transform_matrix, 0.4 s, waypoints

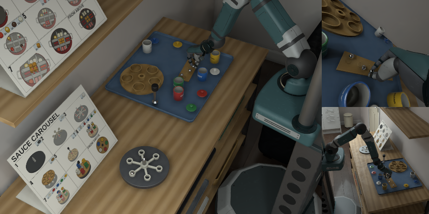R 580 -73 36, 0 0 -100, 99 -16 0, 3, tips 15 33 125, 16 58 126, 6 44 66. Base. Camera -294 1330 1473, 42 -55 -73, -79 -61 0
matrix: 0.164 0.986 0.000 0.580 0.986 -0.164 -0.002 -0.073 -0.002 0.001 -1.000 0.036; gripper: 0.003; thumb: 0.015 0.033 0.125; index: 0.016 0.058 0.126; middle: 0.006 0.044 0.066
base: 0.000 0.000 0.000

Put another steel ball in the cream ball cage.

matrix: 0.057 0.998 0.002 0.560 0.998 -0.057 -0.002 -0.013 -0.002 0.003 -1.000 0.086; gripper: 0.000; thumb: 0.016 0.041 0.122; index: 0.017 0.051 0.123; middle: 0.006 0.044 0.065
base: 0.000 0.000 0.001
